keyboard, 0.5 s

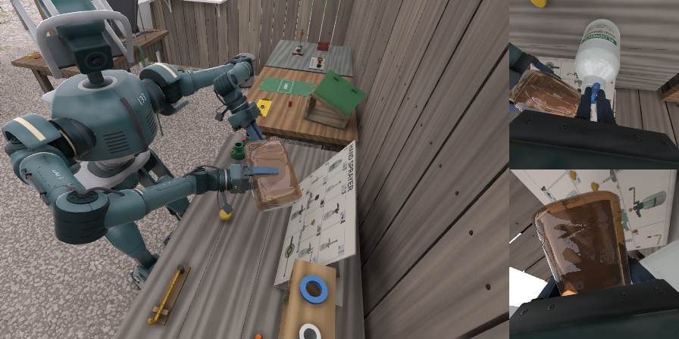R 66 533 543, 99 5 14, -10 93 35, 90. L 33 511 699, 53 79 -30, 49 1 87, 11. Base. Camera 746, 2 68 74, 100 -3 0

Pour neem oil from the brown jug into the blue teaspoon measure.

R> d1 r3 s1 k2 l1 x10 L> x11
